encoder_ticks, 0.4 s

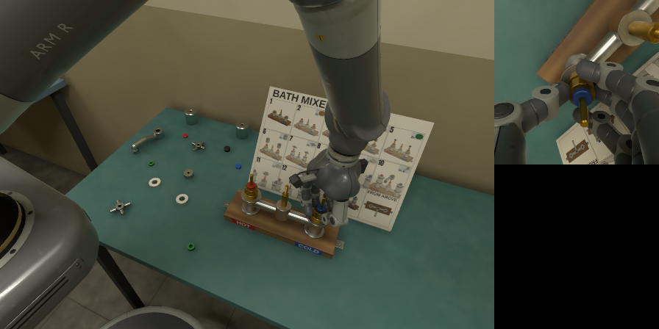R joints 51 49 18 100 -34 40 -74, 510 -331 118, 1 1 -100, 71 71 2, 24, tips 0 -19 174, 30 8 173, 0 29 179, -30 7 173. Torso joints 907. Camera 72 -367 661, 62 34 -70, 49 -87 1
2627,2609,2258,3182,1665,2507,1201,24,0,-19,174,30,8,173,0,29,179,-30,7,173,907

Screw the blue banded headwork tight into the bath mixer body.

2518,2589,2126,3189,1837,2472,1674,9,0,4,163,30,6,173,0,2,171,-30,6,173,907
